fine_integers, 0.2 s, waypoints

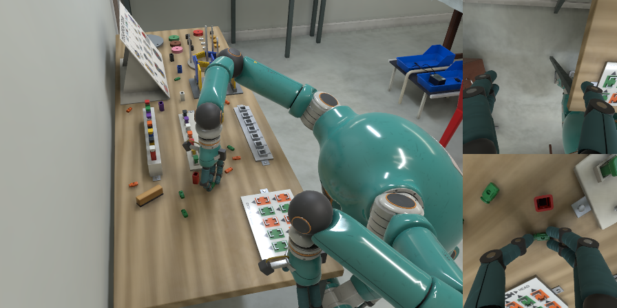R 486 -109 819, 0 -1 -100, -53 -85 1, 19, tips 0 -18 145, 12 18 146, -12 18 146. L 388 361 915, -1 0 -100, 0 -100 0, 126, tips 0 75 145, 12 -74 147, -12 -74 147. Base. Camera 608 800 1640, -16 -77 -61, -98 20 0
48596,-10921,81891,30137,-8647,14,1916,0,-1845,14502,1152,1755,14624,-1152,1806,14610,38792,36091,91473,-31378,-39,108,12610,0,7513,14545,1151,-7404,14655,-1151,-7405,14655,0,0,0

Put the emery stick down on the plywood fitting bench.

49035,-9275,81891,30989,-4775,27,1071,0,-1245,14302,1152,1255,14524,-1152,1306,14510,38799,36143,91449,-31380,-40,110,12610,0,7515,14544,1152,-7404,14655,-1151,-7405,14655,-2,1,1
